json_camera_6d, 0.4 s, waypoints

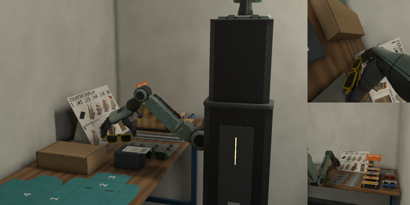R -172 162 1955, 0 83 56, -100 2 -2, 115, tips 20 -20 143, 27 136 144, 5 127 148, -16 126 145. Base. Camera 656, -1 -98 -21
{"arm": {"position": [-0.172, 0.162, 1.955], "rotation": [0.025, 0.559, -0.829, -1.000, 0.018, -0.018], "gripper": 0.115, "thumb": [0.020, -0.020, 0.143], "index": [0.027, 0.136, 0.144], "middle": [0.005, 0.127, 0.148], "ring": [-0.016, 0.126, 0.145]}, "base": [0.000, 0.000, 0.000]}

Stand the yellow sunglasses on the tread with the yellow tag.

{"arm": {"position": [-0.173, 0.128, 1.948], "rotation": [0.025, 0.558, -0.829, -1.000, 0.018, -0.018], "gripper": 0.115, "thumb": [0.020, -0.014, 0.144], "index": [0.026, 0.123, 0.149], "middle": [0.005, 0.128, 0.148], "ring": [-0.016, 0.126, 0.145]}, "base": [0.000, 0.000, 0.000]}
